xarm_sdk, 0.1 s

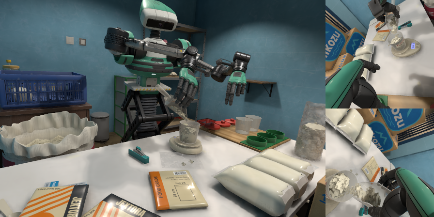R 612 -155 944, -8 -43 -90, 98 -21 1, 51, tips 17 12 125, 21 79 125, 4 78 125, -12 77 121, -27 75 109. L 591 138 942, -1 0 -100, -60 80 1, 96, tips 15 12 123, 24 -105 124, 6 -106 125, -10 -41 66, -22 -39 60. Base. Camera 1207 -572 1083, -85 49 -22, 48 87 7
right.set_servo_cartesian([612.4, -155.1, 944.3, 179.4, 25.7, 77.4])
right.set_gripper_position(450)
right.move_thumb(17.2, 12.3, 124.5)
right.move_index(21.3, 78.6, 125.3)
right.move_middle(4.4, 77.8, 125.2)
right.move_ring(-12.4, 76.9, 121.4)
right.move_little(-27.3, 74.9, 109.2)
left.set_servo_cartesian([590.7, 137.5, 942.2, 179.5, -0.5, -143.3])
left.set_gripper_position(850)
left.move_thumb(15.3, 11.9, 123.0)
left.move_index(23.7, -105.5, 124.4)
left.move_middle(5.8, -105.9, 125.4)
left.move_ring(-9.8, -40.6, 65.6)
left.move_little(-21.7, -39.3, 59.5)
base.move(0.0, 0.0, 0.0)

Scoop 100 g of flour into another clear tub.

right.set_servo_cartesian([613.8, -148.8, 949.0, 179.1, 34.8, 77.2])
right.set_gripper_position(320)
right.move_thumb(20.0, 67.6, 102.5)
right.move_index(20.5, 47.0, 116.3)
right.move_middle(4.8, 59.7, 120.1)
right.move_ring(-11.8, 71.8, 120.5)
right.move_little(-27.1, 72.1, 109.2)
left.set_servo_cartesian([590.3, 137.1, 942.4, 179.5, -0.5, -143.3])
left.move_thumb(15.4, 12.0, 123.0)
left.move_index(23.8, -105.4, 124.6)
left.move_middle(5.7, -106.1, 125.4)
left.move_ring(-9.9, -40.7, 65.1)
left.move_little(-21.3, -39.3, 58.9)
base.move(0.0, 0.1, 0.0)
